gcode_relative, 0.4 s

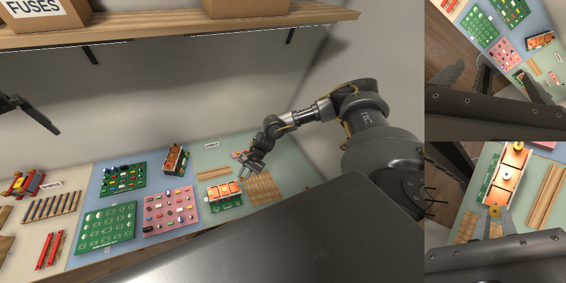R 340 -262 143, -24 44 -87, 88 48 0, 21. L 420 291 558, 0 0 -100, 50 -87 0, 110. Base. Head -20 52. Camera 121 -25 794, 58 -21 -79, -34 -94 0

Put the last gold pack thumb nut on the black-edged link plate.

T1 G91 G1 X-3.1 Y5.8 Z-5.3 A0.8 B0.8 C0.1 S0.0
